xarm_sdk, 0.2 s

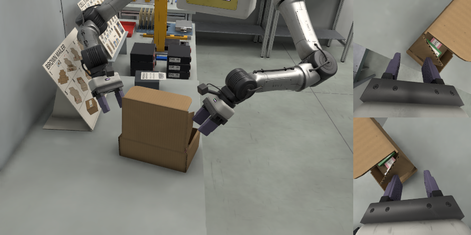R 591 -157 177, 31 56 -77, 88 -48 1, 52. L 572 142 178, 38 -52 -76, -81 -59 -1, 51. Base. Camera 1438 373 762, -80 -29 -53, -37 93 5
right.set_servo_cartesian([590.6, -156.5, 177.3, 179.5, -40.0, 61.9])
right.set_gripper_position(470)
left.set_servo_cartesian([571.7, 142.4, 178.1, -179.5, -40.1, -54.2])
left.set_gripper_position(466)
base.move(0.0, 0.0, 0.0)

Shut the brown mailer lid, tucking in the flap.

right.set_servo_cartesian([597.3, -144.6, 177.2, 179.5, -40.0, 75.5])
right.set_gripper_position(471)
left.set_servo_cartesian([580.0, 131.9, 178.1, -179.5, -40.0, -67.8])
left.set_gripper_position(467)
base.move(-0.1, 0.0, 0.0)
